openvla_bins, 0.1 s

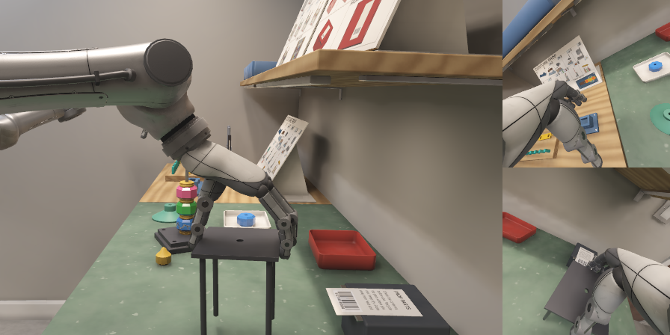R -12 100 582, 2 96 29, 99 2 -12, 104, tips 8 -14 131, 25 109 135, 7 109 135, -11 110 131. L -273 -103 1324, -3 98 18, -92 4 -38, 104, tips 9 10 133, 25 -112 135, 6 -113 135, -11 -113 131. Base. Camera 360, 3 -98 -18

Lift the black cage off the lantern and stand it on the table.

127 132 130 128 128 128 224 128 127 128 128 128 128 128 128 128 128 128 128 128 128 128 128 128 128 255 128 128 128 128 128 128 128 128 128 128 128 128 128 128 128
